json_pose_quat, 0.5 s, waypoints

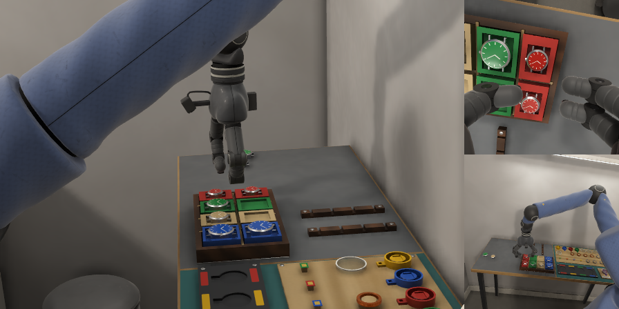R 657 -21 67, -2 0 -100, 48 88 -1, 41, tips 0 -32 159, 15 31 160, -15 32 160. Base. Camera -156 -1076 550, 58 75 -32, 78 -62 -5
{"arm": {"position": [0.657, -0.021, 0.067], "rotation": [0.008, -0.250, -0.968, 0.003], "gripper": 0.041, "thumb": [0.000, -0.032, 0.159], "index": [0.015, 0.031, 0.160], "middle": [-0.015, 0.032, 0.160]}, "base": [0.000, 0.000, 0.000]}

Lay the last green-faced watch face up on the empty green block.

{"arm": {"position": [0.798, 0.126, 0.066], "rotation": [0.000, -0.196, -0.981, -0.002], "gripper": 0.042, "index": [0.015, 0.032, 0.160], "middle": [-0.015, 0.031, 0.160]}}
